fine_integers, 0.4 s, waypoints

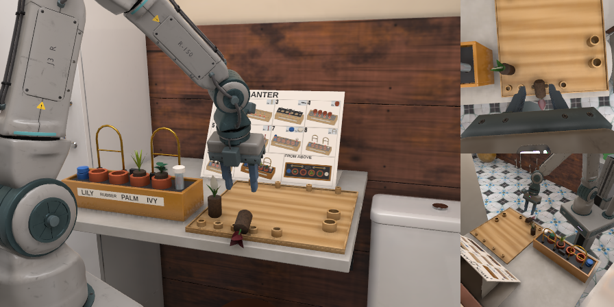R 500 -49 118, 30 13 -95, 38 -92 0, 47. Camera -190 -641 427, 72 65 -25, 67 -75 -2
50000,-4897,11822,-29776,-5884,-4933,4709

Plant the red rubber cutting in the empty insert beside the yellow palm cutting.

49639,-5469,8838,-29574,-6512,-5131,4709
